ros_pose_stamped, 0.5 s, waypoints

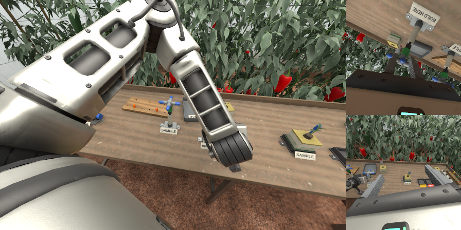R 296 -289 491, 93 24 -29, 33 -88 35, 110. L 439 47 163, 80 17 -58, -37 89 -25, 32. Base. Head 32 44. Camera 110 44 489, 61 39 -69, 54 -84 0
right_pose: {position: {x: 0.2960, y: -0.2889, z: 0.4912}, orientation: {x: 0.765, y: 0.246, z: 0.594, w: 0.036}}
right_gripper: {position: 0.1100}
left_pose: {position: {x: 0.4389, y: 0.0470, z: 0.1634}, orientation: {x: -0.229, y: 0.858, z: -0.025, w: 0.458}}
left_gripper: {position: 0.0323}
base: {forward: 0.0000, left: 0.0000, turn_left: 0.000}
head: {pan: 0.565, tilt: 0.765}

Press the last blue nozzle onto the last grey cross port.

right_pose: {position: {x: 0.2955, y: -0.2887, z: 0.4912}, orientation: {x: 0.765, y: 0.246, z: 0.594, w: 0.036}}
left_pose: {position: {x: 0.4191, y: 0.0425, z: 0.1802}, orientation: {x: -0.233, y: 0.858, z: -0.026, w: 0.458}}
left_gripper: {position: 0.0335}
base: {forward: -0.0005, left: -0.0002, turn_left: 0.000}
